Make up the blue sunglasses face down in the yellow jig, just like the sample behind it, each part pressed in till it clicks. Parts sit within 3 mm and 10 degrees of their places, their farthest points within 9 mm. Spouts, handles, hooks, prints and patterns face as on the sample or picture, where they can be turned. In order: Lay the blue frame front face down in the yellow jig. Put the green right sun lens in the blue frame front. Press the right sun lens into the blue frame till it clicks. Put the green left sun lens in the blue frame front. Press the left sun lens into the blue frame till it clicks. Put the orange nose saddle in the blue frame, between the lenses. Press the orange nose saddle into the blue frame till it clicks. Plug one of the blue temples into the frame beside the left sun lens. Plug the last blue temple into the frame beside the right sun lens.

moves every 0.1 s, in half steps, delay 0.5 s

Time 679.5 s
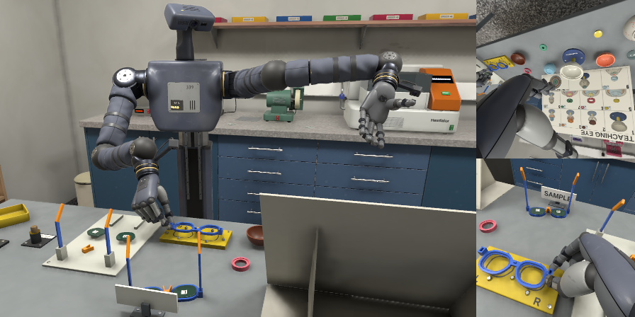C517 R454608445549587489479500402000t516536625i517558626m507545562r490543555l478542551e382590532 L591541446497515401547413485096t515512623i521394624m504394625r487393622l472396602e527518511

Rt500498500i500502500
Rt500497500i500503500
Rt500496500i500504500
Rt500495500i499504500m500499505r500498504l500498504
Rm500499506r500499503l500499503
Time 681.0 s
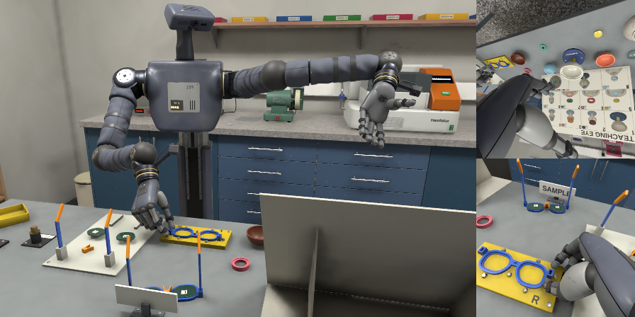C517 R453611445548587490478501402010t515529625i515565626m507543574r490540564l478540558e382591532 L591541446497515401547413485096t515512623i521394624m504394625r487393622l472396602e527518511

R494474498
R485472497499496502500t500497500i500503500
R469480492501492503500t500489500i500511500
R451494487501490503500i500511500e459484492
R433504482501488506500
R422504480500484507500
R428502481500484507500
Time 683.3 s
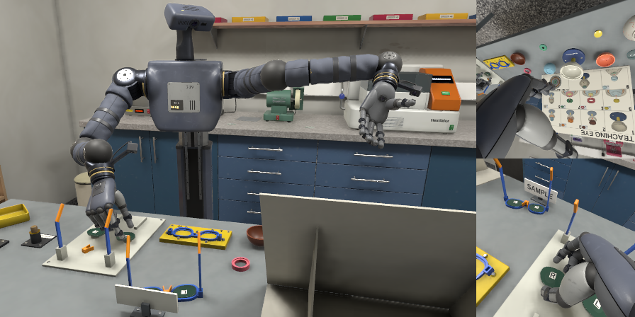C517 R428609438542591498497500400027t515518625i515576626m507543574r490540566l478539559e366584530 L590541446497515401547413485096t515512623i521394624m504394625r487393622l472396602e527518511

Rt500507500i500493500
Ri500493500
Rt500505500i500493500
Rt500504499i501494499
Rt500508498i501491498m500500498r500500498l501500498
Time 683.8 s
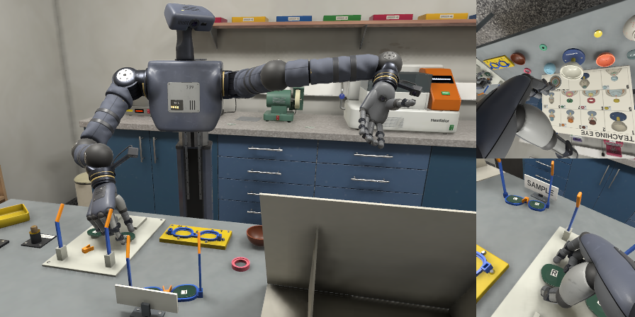C517 R428611438542591498497500400027t515518625i515576626m507543574r490540566l478539559e366585531 L590541446497515401547413485096t515512623i521394624m504394625r487393622l472396602e527518511

Rt500511497i501488497m500500497r500500497
R500492500i501490497m500500497l501501497
R502482501500502500500t501512497i502488497m500500497r500500497
R508474503501502498500m500500497r500500497l501500498
R518472505501502496500i501489498m500500497r500500497l500500498
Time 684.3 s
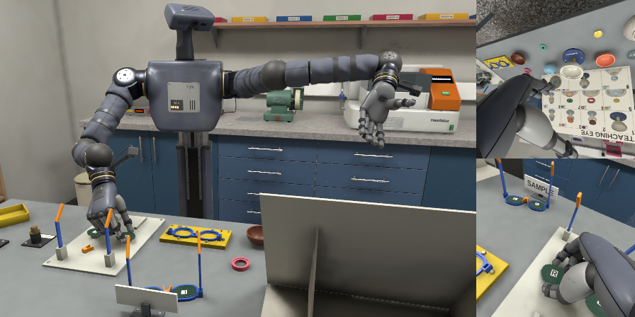C517 R428611438542591498497500400018t515523625i515569626m507543574r490540565l479539559e366585531 L591541446497515401547413485096t515512623i521394624m504394625r487393622l472396602e527518511

R538480508498506492500
R557492511498508489500t501512498m500500497r500500497l500500498
R578498516497510486500
R591500519497512483500m500500497r500501497l500501498e551522507
R589500518498514484500e552520508
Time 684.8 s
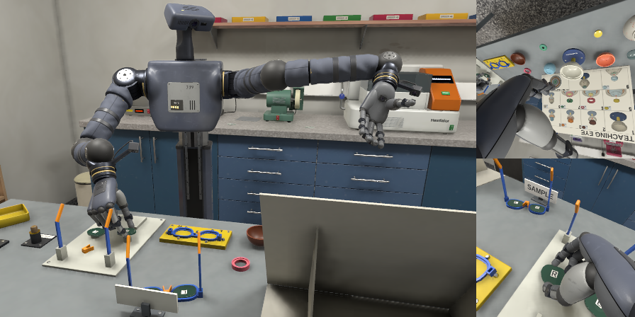C517 R430606439544590498495500400017t515524624i516568626m507544569r490540561l479540555e367584530 L590541446497515401547413485096t515512623i521394624m504394625r487393622l472396602e527518511

R580500517498512484500m500501498l500501499
R562504515499510487500
R544508510498506492500m500501498r499501499l500501499
R526512505499504494500
R511516502
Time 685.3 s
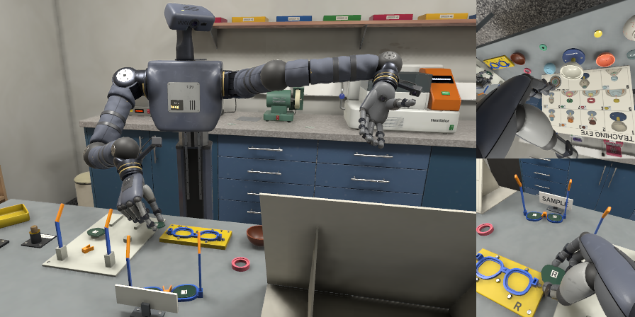C517 R451605443555583491485499401017t515524625i515568626m507544565r490541557l478541552e379589531 L591541446497515401547413485096t515512623i521394624m504394625r487393622l472396602e527518511

Rr500502499
hold
hold
hold
R500500500506500499500
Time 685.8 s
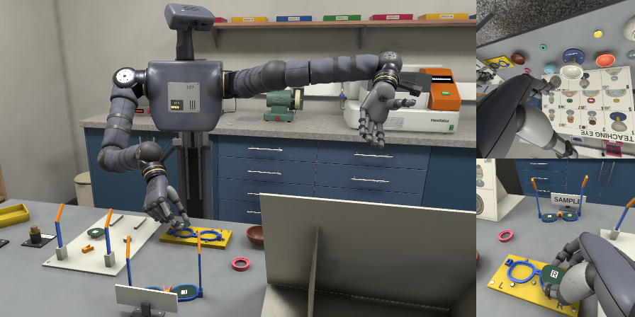C517 R463608445560579487479500402017t515524625i515568626m507545562r490542556l478542551e387592534 L591541446497515401547413485096t515512623i521394624m504394625r487393622l472396602e527518511

R499502497510500499500
R501504496510500499500
R499506497509500501500
R501506498
R500506500503500499500t501509498i501492498
Rt500503499i500497499
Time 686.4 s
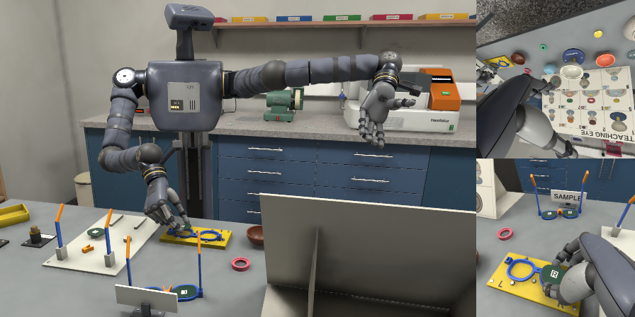C517 R463608445561579490479504402017t515524625i515568626m507545562r490543555l478542551e387592533 L590541446497515401547413485096t515512623i521394624m504394625r487393622l472396602e527518511

Rt500499500i500501500
Rt500498500i500502500
Rt500497500i500503500
Rt500496500i500504500
Rt500498500i500504500m500499505r500498504l501498502
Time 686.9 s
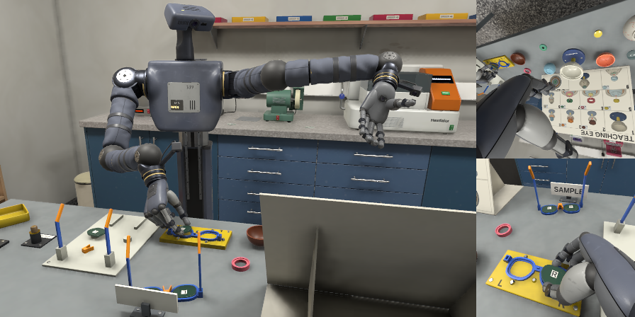C517 R463610445561579494479508403018t515524625i515568626m507545562r490543555l478542551e388591532 L591541446497515401547413485096t515512623i521394624m504394625r487393622l472396602e527518511

Ri500502500m500499506l500499503
Rm499500507r500498507l501498506
Rm499500506r500500504
Rt500501500m500500505r500500502l500500502
Ri500499500m500499503r500500502l500500502
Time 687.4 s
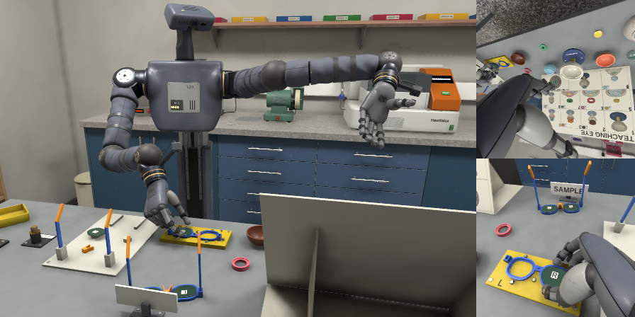C517 R463609445561579494479508403024t515519625i515573626m507545563r490543556l478541551e388591532 L591541446497515401547413485096t515512623i521394624m504394625r487393622l472396602e527518511

Rm500500502
Rr500500502
R498494499499500502500r500500502l500500501
R499488497499500504500m500500501
R498488492500498512500r500499501l501500501
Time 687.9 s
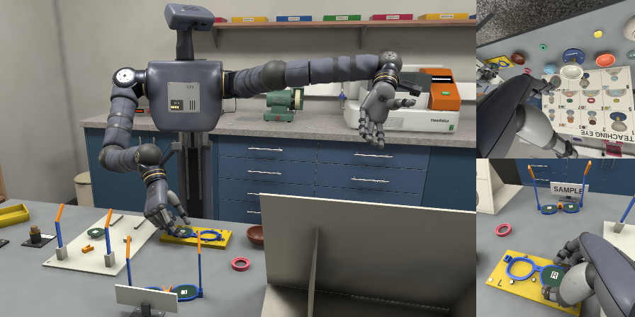C517 R463610445561579494479508403023t515520625i515574626m506543573r490541564l478539558e388591532 L591541446497515401547413485096t515512623i521394624m504394625r487393622l472396602e527518511

R499494487500498522500r500499501
R499496483498498528500
R499498480498498532500
R498500482498500528500
R499502487498500521500
R497510493
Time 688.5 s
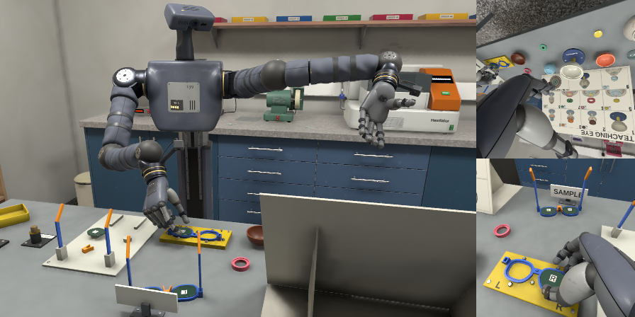C517 R462608443553585494479506402023t515520625i515574626m506543574r490540566l479539559e390588529 L590541446497515401547413485096t515512623i521394624m504394625r487393622l472396602e527518511

R498514499499500504500
R499518502
R499522502
R500528500
R500532500t499499500
